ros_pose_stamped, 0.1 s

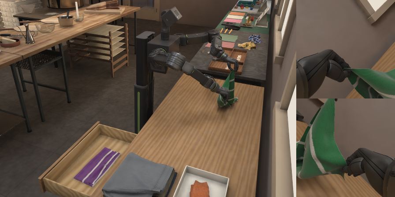R 570 -180 964, 25 22 -94, 91 27 30, 0, tips 14 35 106, 19 43 106, 4 40 105, -11 38 102, -23 40 92. L 589 -22 1104, 44 -11 -89, -86 22 -45, 0, tips 13 -31 103, 18 -39 105, 4 -35 104, -10 -39 103, -24 -40 91. Base. Camera 691 -1809 1836, -34 80 -49, 92 40 1
right_pose: {position: {x: 0.5703, y: -0.1797, z: 0.9640}, orientation: {x: 0.582, y: 0.796, z: 0.163, w: 0.035}}
right_gripper: {position: 0.0000}
right_thumb: {thumb_x: 0.0137, thumb_y: 0.0346, thumb_z: 0.1057}
right_index: {index_x: 0.0188, index_y: 0.0429, index_z: 0.1058}
right_middle: {middle_x: 0.0038, middle_y: 0.0402, middle_z: 0.1045}
right_ring: {ring_x: -0.0109, ring_y: 0.0381, ring_z: 0.1017}
right_little: {little_x: -0.0231, little_y: 0.0401, little_z: 0.0916}
left_pose: {position: {x: 0.5890, y: -0.0216, z: 1.1041}, orientation: {x: -0.597, y: 0.767, z: -0.185, w: 0.143}}
left_gripper: {position: 0.0000}
left_thumb: {thumb_x: 0.0131, thumb_y: -0.0313, thumb_z: 0.1028}
left_index: {index_x: 0.0183, index_y: -0.0392, index_z: 0.1045}
left_middle: {middle_x: 0.0037, middle_y: -0.0354, middle_z: 0.1038}
left_ring: {ring_x: -0.0102, ring_y: -0.0385, ring_z: 0.1025}
left_little: {little_x: -0.0236, little_y: -0.0396, little_z: 0.0913}
base: {forward: 0.0000, left: 0.0000, turn_left: 0.000}

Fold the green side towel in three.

right_pose: {position: {x: 0.5775, y: -0.1707, z: 0.9959}, orientation: {x: 0.595, y: 0.782, z: 0.168, w: 0.080}}
right_gripper: {position: 0.0005}
right_thumb: {thumb_x: 0.0175, thumb_y: 0.0708, thumb_z: 0.0860}
right_index: {index_x: 0.0148, index_y: 0.0220, index_z: 0.0954}
right_middle: {middle_x: 0.0041, middle_y: 0.0322, middle_z: 0.1003}
right_ring: {ring_x: -0.0109, ring_y: 0.0380, ring_z: 0.1017}
right_little: {little_x: -0.0229, little_y: 0.0404, little_z: 0.0915}
left_pose: {position: {x: 0.5916, y: 0.0092, z: 1.1115}, orientation: {x: -0.609, y: 0.758, z: -0.182, w: 0.146}}
left_thumb: {thumb_x: 0.0163, thumb_y: -0.0565, thumb_z: 0.0900}
left_index: {index_x: 0.0146, index_y: -0.0219, index_z: 0.0946}
left_middle: {middle_x: 0.0045, middle_y: -0.0294, middle_z: 0.1000}
left_little: {little_x: -0.0235, little_y: -0.0394, little_z: 0.0913}
